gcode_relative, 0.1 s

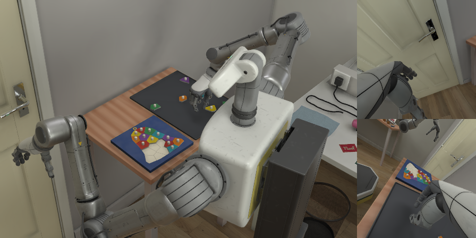R 435 -510 65, 0 0 -100, 45 89 0, 9, tips 16 32 134, 16 69 135, 7 47 80, -11 44 71. L 635 225 225, 0 0 -100, -100 0 0, 104, tips 9 10 133, 25 -112 135, 6 -113 135, -11 -113 131. Base. Camera -297 971 1341, 38 -68 -63, -86 -51 3

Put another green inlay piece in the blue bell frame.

T1 G91 G1 X-9.7 Y-25.3 Z-0.1 A-0.1 B0.0 C-4.4 S9.4
T2 G91 G1 X0.1 Y0.3 Z-0.1
